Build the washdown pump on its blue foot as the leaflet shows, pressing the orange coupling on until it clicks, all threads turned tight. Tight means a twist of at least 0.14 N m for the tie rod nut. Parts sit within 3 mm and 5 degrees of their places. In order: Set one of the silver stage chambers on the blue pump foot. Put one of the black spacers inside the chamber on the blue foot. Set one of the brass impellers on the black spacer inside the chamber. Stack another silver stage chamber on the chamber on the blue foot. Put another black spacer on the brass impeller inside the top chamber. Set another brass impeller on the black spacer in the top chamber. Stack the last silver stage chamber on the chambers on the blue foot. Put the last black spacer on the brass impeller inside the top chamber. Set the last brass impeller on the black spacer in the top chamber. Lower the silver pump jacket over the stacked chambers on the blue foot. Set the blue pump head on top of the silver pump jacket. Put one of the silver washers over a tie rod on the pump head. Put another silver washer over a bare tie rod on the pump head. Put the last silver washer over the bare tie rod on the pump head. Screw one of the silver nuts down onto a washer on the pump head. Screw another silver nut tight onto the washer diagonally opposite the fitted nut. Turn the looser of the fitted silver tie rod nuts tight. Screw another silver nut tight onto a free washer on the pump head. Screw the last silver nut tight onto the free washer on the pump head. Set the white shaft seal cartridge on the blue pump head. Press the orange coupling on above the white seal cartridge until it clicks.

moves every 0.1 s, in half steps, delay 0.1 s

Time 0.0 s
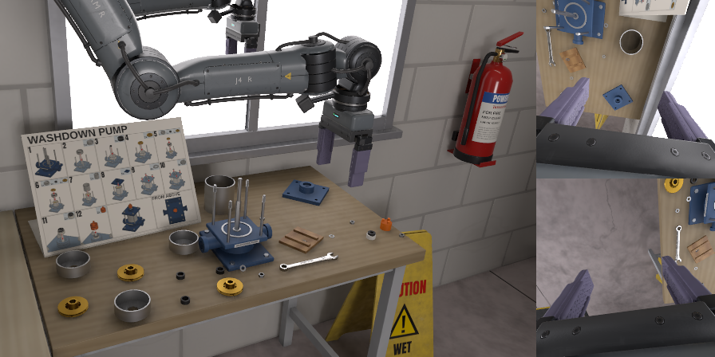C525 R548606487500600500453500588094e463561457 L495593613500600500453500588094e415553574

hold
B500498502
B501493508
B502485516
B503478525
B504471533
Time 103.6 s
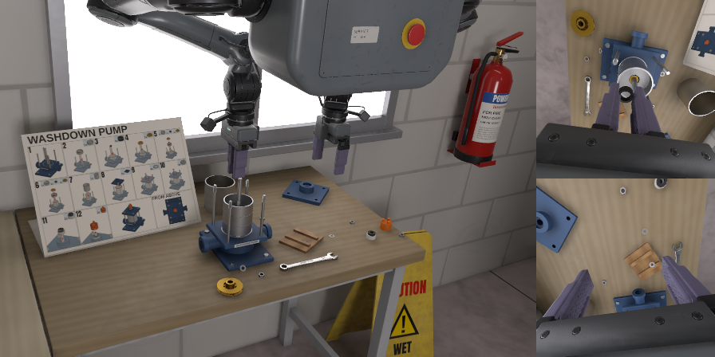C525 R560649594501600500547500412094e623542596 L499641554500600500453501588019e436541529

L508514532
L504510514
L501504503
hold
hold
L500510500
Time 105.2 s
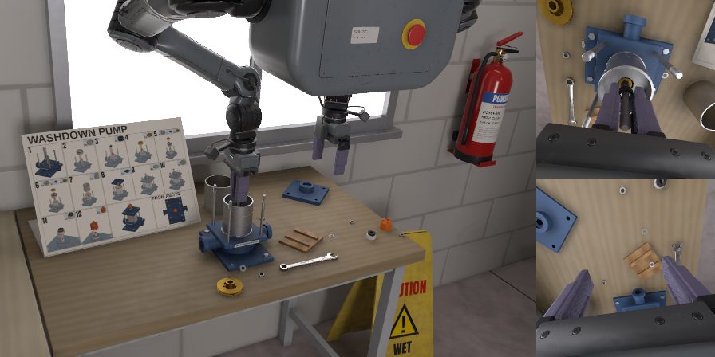C525 R560649594501600500547500412094e623542596 L501663560501600500453500588019e446553531

L498526499500498500510
L500514500502500501509
L500504500
L500500500500500500500
hold
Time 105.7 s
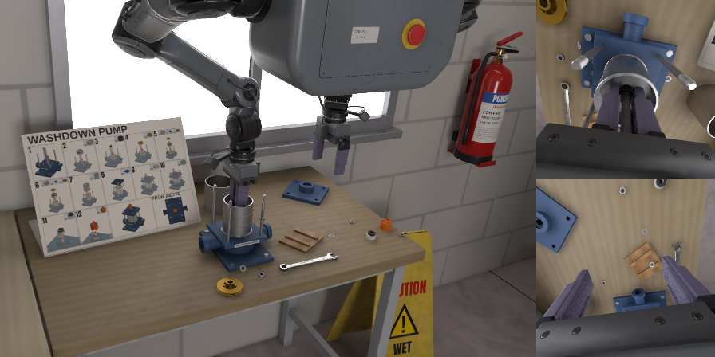C525 R560649594501600500547500412094e623542596 L501667560500600500453500588024e447555530

hold
hold
hold
L500482500
L500460500
L498434499
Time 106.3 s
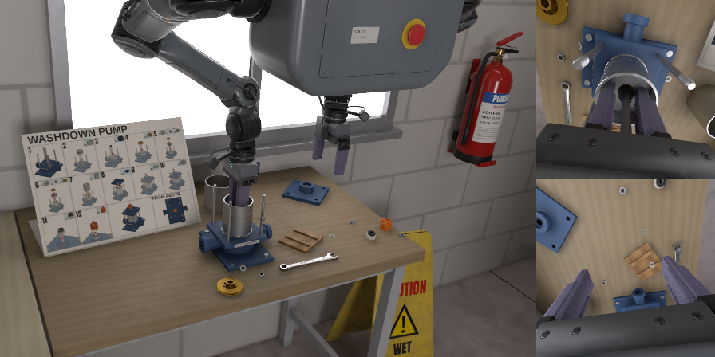C525 R560649594501600500547500412094e623542596 L501664560500600500453500588028e446553531

L499414497
L500408484e472444506
L499414463500500500512
L496444435
L495478411
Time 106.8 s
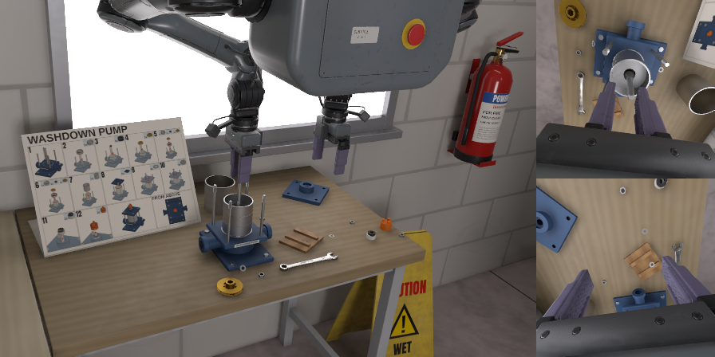C525 R560649594501600500547500412094e623542596 L501642554500600501453499588028e437542530

L498510402497498501500
L499530404
L498546410
L495558416e492544473
L498572427e496548473
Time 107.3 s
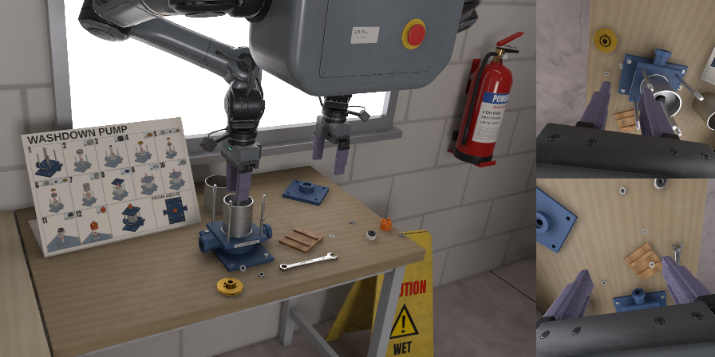C525 R560649594501600500547500412094e623542596 L500648528500600500452500588040e433551523

L500582441
L498590458
L498596474
L499596488
L499586497e513554464
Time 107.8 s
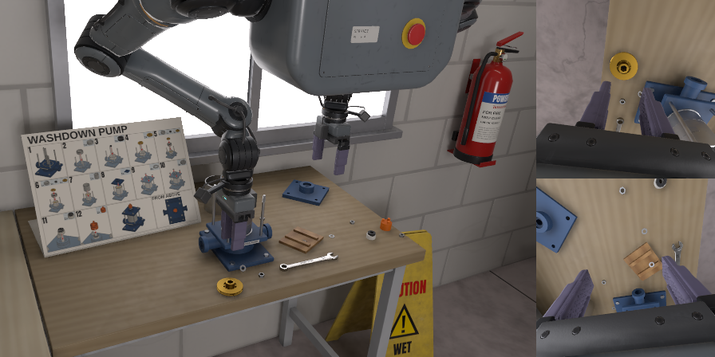C525 R560649594501600500547500412094e623542596 L500673516500600500452500588040e435566514

L500566500e509540471
L500542500
L499520502
hold
L501500498
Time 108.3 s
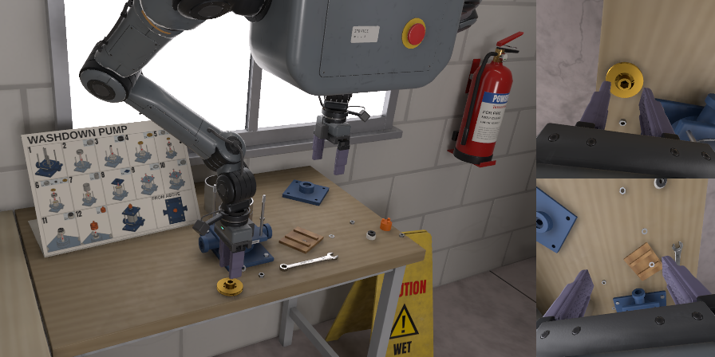C525 R560649594501600500547500412094e623542596 L500686516500600500452500588040e437572511

hold
hold
hold
L500512500e500512487
L500526500500498500500e502524474
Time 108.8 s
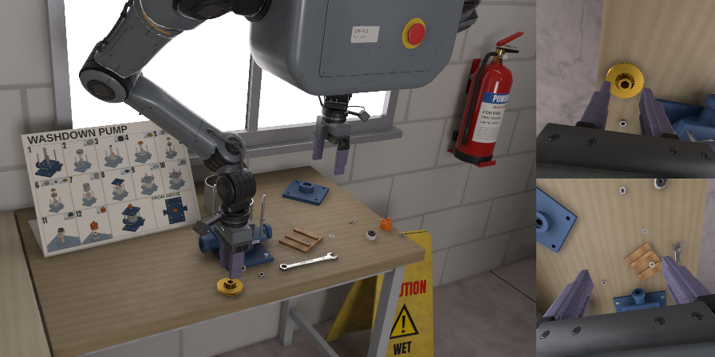C525 R560649594501600500547500412094e623542596 L500687516500600500452500588040e437573509

L501532498e506524480
L501528498
L500524500
L500520500
L502512501
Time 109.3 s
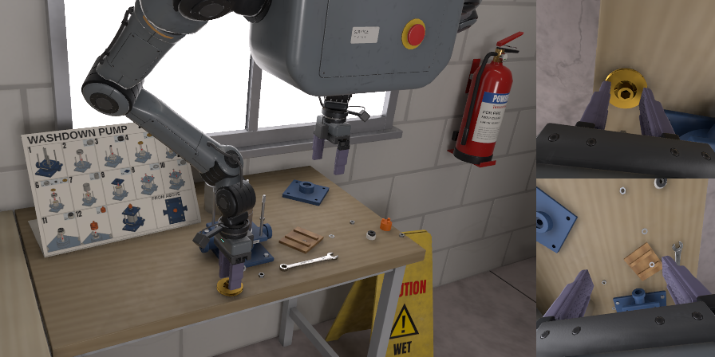C525 R560649594501600500547500412094e623542596 L500693516500600500451500587040e439577507

hold
hold
L500500500500500500472
hold
hold
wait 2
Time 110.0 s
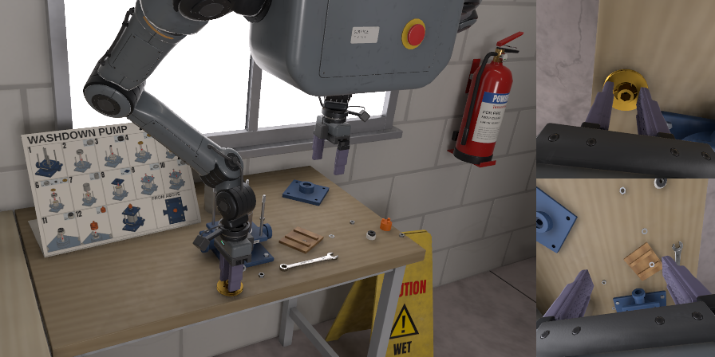C525 R560649594501600500547500412094e623542596 L500695516500600500451500587019e440578506

hold
hold
L500498500500500500493
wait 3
L500482500
L499460502
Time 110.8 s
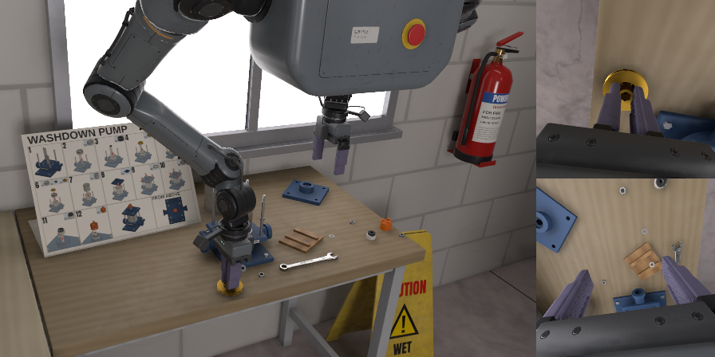C525 R560649594501600500547500412094e623542596 L500693516500600500451500587017e439577506

L497434505e476472507
L498414508e473464513
L500402516e476460519
L501402523500496500500e482460525
L501404532500486500500e489460526
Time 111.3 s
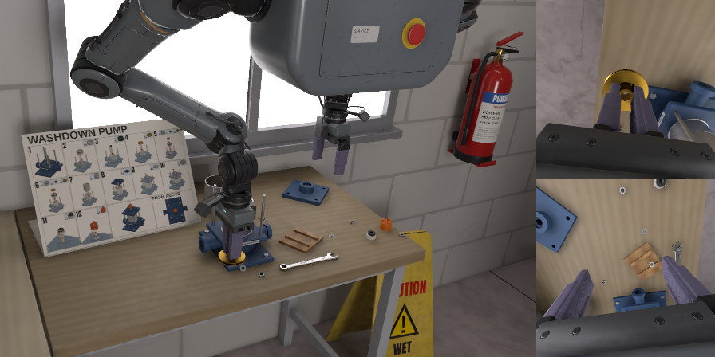C525 R560649594501600500547500412094e623542596 L500670519500600501450500587017e432568510

L502406539499476502500e494462528
L501410548497472501500e501448544
L503414558498472499500e509420564
L502420569500472500500e514398571
L502430573500472500500e519406558
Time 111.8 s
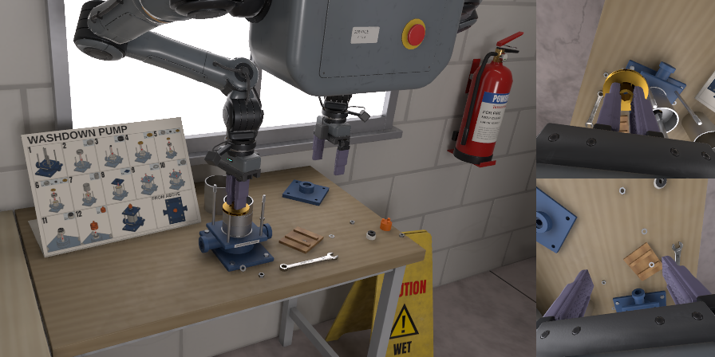C525 R560649594501600500547500412094e623542596 L500645534500600500431500572017e433549524

L504444582500474500500e519432540
L504460590500476500500e525446534
L504484590500478500500e530464529
L501506582500480500500e529488522
L501522553500488500500
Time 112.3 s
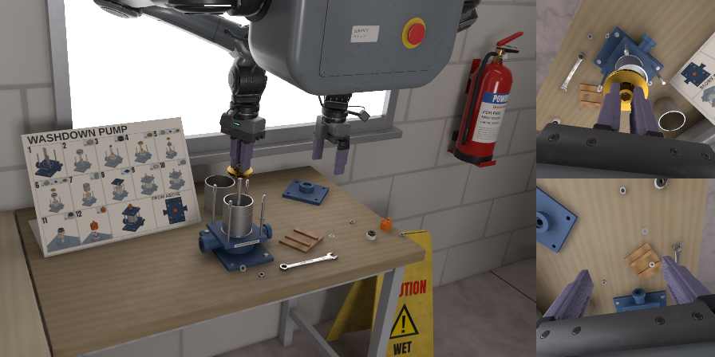C525 R560649594501600500547500412094e623542596 L501638557500600500416500555017e440537533

L501528523
L501520507
hold
L498500499
hold
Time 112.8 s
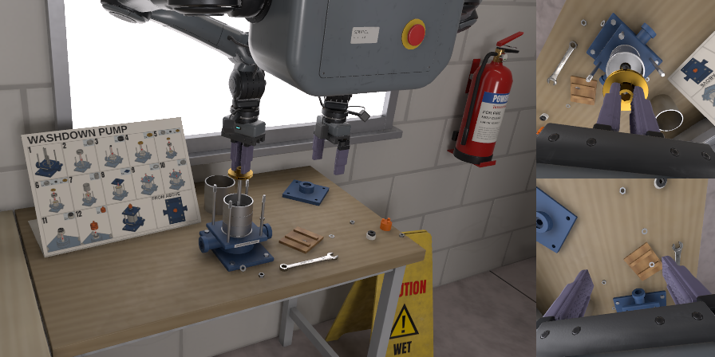C525 R560649594501600500547500412094e623542596 L501641560500600500415500553017e442539533

L500500500500498500500
L500500500
L501504498
L501516498
L501528498
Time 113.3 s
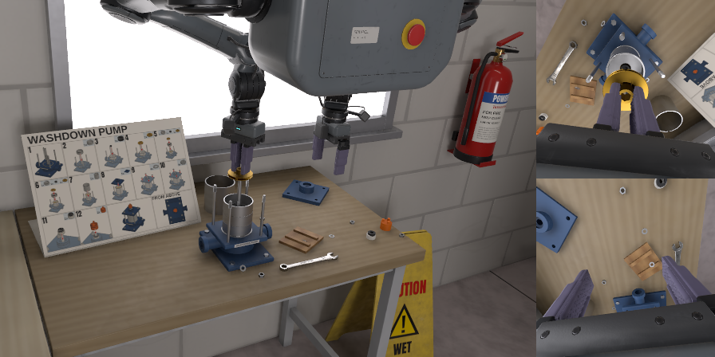C525 R560649594501600500547500412094e623542596 L501643560500600500415500552017e442540533

L501540498
L500548500
L500550500
L500544500
L500532500
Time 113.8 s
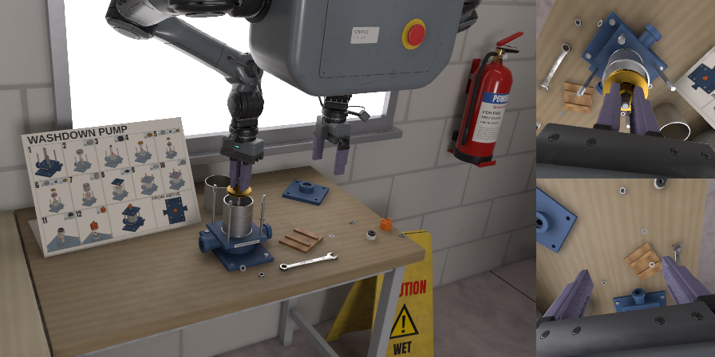C525 R560649594501600500547500412094e623542596 L501654560500600500415500552017e444547532

L500522500e506504501
L500516500e506502501
L499508502
L500502500
L500500500
